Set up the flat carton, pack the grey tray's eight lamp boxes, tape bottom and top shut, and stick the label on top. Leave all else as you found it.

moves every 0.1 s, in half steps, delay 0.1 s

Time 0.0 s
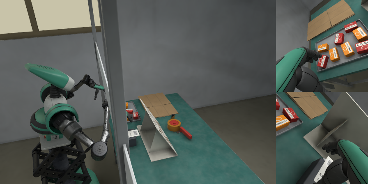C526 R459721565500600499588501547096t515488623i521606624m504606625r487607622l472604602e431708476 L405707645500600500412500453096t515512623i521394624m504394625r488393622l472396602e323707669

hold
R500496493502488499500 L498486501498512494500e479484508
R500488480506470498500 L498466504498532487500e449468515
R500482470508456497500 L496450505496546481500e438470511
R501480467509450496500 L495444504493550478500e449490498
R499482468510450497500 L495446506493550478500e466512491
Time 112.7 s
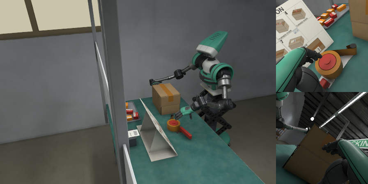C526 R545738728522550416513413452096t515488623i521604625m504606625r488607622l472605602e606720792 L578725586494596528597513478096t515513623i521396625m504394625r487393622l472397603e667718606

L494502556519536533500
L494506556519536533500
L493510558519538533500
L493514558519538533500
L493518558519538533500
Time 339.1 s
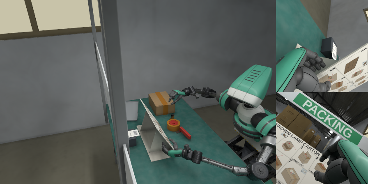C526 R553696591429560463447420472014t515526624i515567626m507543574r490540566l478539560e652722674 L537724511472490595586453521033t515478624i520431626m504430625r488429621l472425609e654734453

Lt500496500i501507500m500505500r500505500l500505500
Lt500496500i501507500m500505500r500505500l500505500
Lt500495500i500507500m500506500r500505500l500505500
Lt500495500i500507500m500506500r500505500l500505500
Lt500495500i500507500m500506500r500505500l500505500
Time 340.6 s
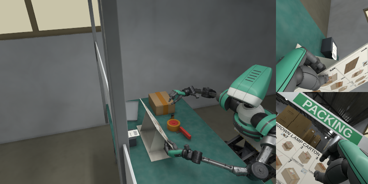C526 R553696591429560463447420472014t515526624i515567626m507543574r490540566l478539560e652722674 L537724511472490595586453521000t515463624i521449625m504449625r487451623l473451610e654734453

L504498489t501485495i499508497m501503499r501504498
L506498478t501486495r501503498
L508498467
L511496462l500501499
L515496447
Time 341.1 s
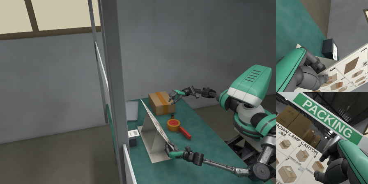C526 R553696591429560463447420472014t515526624i515567626m507543574r490540566l478539560e652722674 L538724506472490595586453521000t515463624i520449625m504449625r487450622l472451610e655734451

L521498430
L522498419
L522500419
L522498419e523492478
L522500419
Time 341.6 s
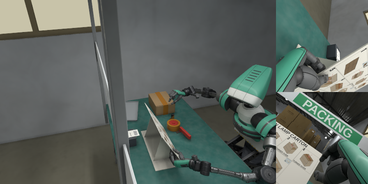C526 R553696591429560463447420472014t515526624i515567626m507543574r490540566l478539560e652722674 L543724486472490595586453521000t515463624i520449625m504449625r487450622l472451609e662734445

L522498419
L523500421
L522498419
L521500420
L522500419
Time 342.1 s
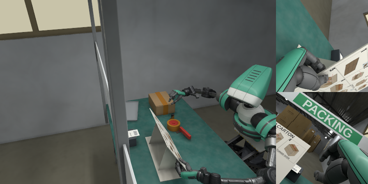C526 R553696591429560463447420472014t515526624i515567626m507543574r490540566l478539560e652722674 L549724465472490595586454520000t515463624i520449625m504449625r488451622l472451609e666732442

L523498421
L523500421
L520500423
L516500438
L511502457
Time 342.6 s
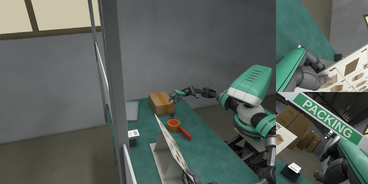C526 R554696591429560463447420472014t515526624i515567626m507543574r490540566l478539560e652722674 L554723446472490596586454520000t515463624i520449625m504449625r488451622l472451609e666729441

L509502471
L507504475500500497500
L506502481
hold
hold
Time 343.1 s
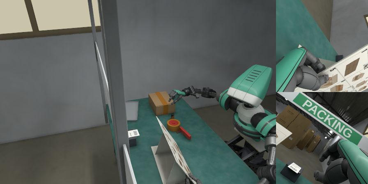C526 R554696592429560463447420472014t515526624i515567626m507543574r490540566l478539560e652722674 L556724441472490596586453520000t515463624i520450625m504450625r488451622l473451609e665727441

hold
R499488481e488464504
R495476466e473454500 Lt502485495m500501499e505496496
R493470460500502500500e457484485
R495470459e443528467
R495472456e433548453
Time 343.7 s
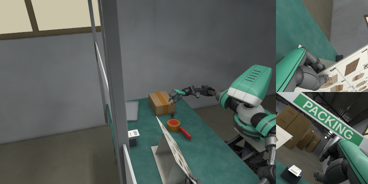C526 R552692586429560464446420472014t515526624i515567626m507543574r490540566l478539560e644719671 L556724441472490596586453520000t515463624i520450625m504449625r488451622l473451609e665727440

R484466437500502500500e409550428
R469458411500504500500e383544392 L500502500
R450470395500504500500e387534374
R432502401500506500500e416526383
R441514434
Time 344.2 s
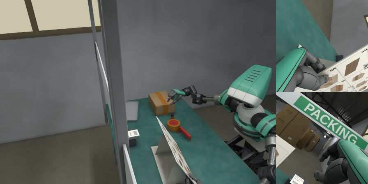C526 R544684566429561465445421473014t515526624i515567626m507543574r490540566l478539560e619729646 L556724441472490596586453520000t516463624i520450625m504449625r488451622l473451609e665727440

R470510473
hold
Lt500485495l499500500
hold
R500500500
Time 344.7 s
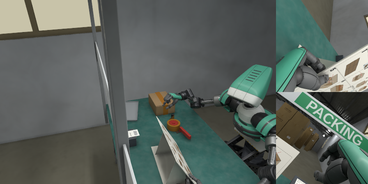C526 R539686560428561467445420474014t515526624i515567626m507543574r490540566l478539560e617730642 L556724441472490596586453520000t516463624i520450625m504449625r488451622l472451609e665727440

Re500492507
Re502470526
Re505446541
R502500499e508436544 Lm499500500
Re509436538
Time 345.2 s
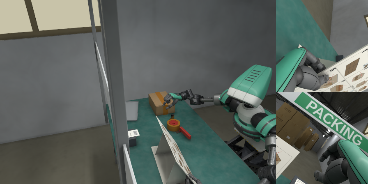C526 R539686560428560467445420475014t515526624i515567626m507543574r490540566l478539560e618724646 L556724441472490596586453520000t515463624i520450625m504449625r488451622l472451609e665727440

Re509438533
Re511440529
Re511444522
Re511448519
Re512448516
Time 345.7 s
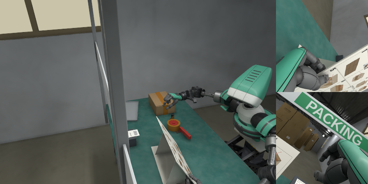C526 R539686560428560467445420475014t515526624i515567626m507543574r490540566l478539560e621706655 L556724441472490596586453520000t515463624i520450625m503449625r488451622l472451609e665727440

R499500498e511448512
Re510450507
hold
hold
hold
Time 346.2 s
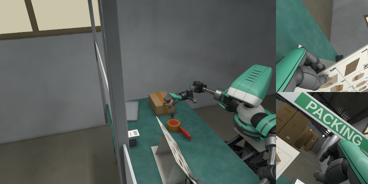C526 R539686560428560467445420475014t515526624i515567626m507543574r490540566l478539560e623697657 L556724441472490596586453520000t515463624i520450625m503449625r488451622l472451609e665727440

hold
R466534491502502499500
R429572485502504499500
R410600489e469536465
R414602501500504500500e476540471
R421604511498504501500e481544474 Lt499485494m501503498
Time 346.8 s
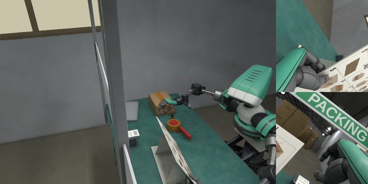C526 R527698558428561468444421475014t515526624i515567626m507543574r490540566l478539560e618702652 L556724441472490596586453520000t515463624i520450625m503449625r488451622l472450609e665727440

R424608519 Lt499485495
R427608522500502500500 Lm501503499
R432602523500504500500 Ll501501500
R458566514
R483526507
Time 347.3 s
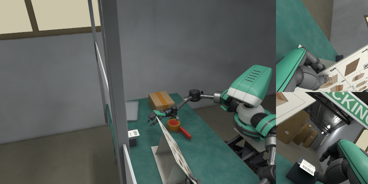C526 R507727563427562470443421477014t515526624i515567626m507543574r490540566l478539560e614716644 L556724441472490595586453520000t515463625i520450625m504450625r488451622l472451609e665727440

hold
hold
R476520491
R453538483500502500500 L500502500
R441546477
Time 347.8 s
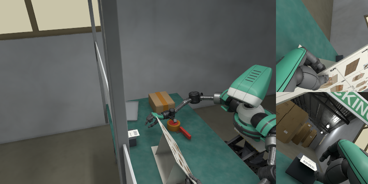C526 R503731562427561470443421477014t515526624i515567626m507543574r490540566l478539560e612719639 L556724441472490596586453520000t515463625i520450625m504450625r488451622l472451609e665727440

R442538478500502500500e478520434
R449526481500502500500e481512437
R457514485e483506443
R462508486
R466502488
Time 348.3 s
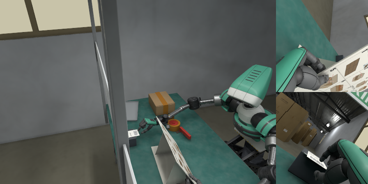C526 R491738558427562471443421478014t515526624i515567626m507543574r490540566l478539560e608722627 L556724441472490596586453520000t515463625i520450625m504450625r488451622l472451609e665727440

R480500493
R493500498
hold
hold
Rt500503500i500496500
Rt500505500i501494500
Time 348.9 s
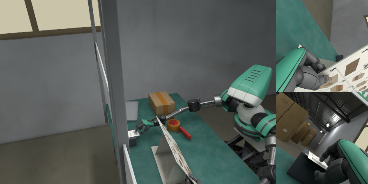C526 R487739556426561471443421478013t515527624i515566626m507543574r490540566l478539560e607723620 L556724441472490596586453520000t515463625i520450625m504450625r488451622l472451609e665727440

Ri501494500
Rt500504500i501493500
Rt500504500i500494500
Ri500494500
Rt500504500i500499499
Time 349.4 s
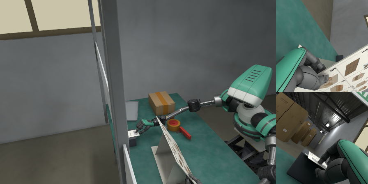C526 R487739556426561471443421478003t515533624i516559626m507543574r490540566l478539560e607723620 L556724441472490596586453520000t515463625i520450625m504450625r488451622l472451609e665727440

Rt499504500
Rt499504500
Rt500504500
Rt500504500
Rt500504500
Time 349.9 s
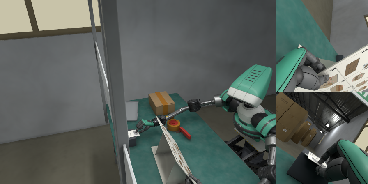C526 R487739556426561471443421478000t515539625i516559625m507543574r490540566l478539560e607723620 L556724441472490596586453520000t515463625i520450625m504450625r488451622l472451609e665727440

Rt500501500
Rt501505498i501494498m500500499r500500499l501500499
Rt501510496i501489496m500500497r500500497l501500497
Rt501512495i502487495
Rt501506498i502492498m500500497r500500497
Rt500503499i501493498m500500497r500500497l501500497
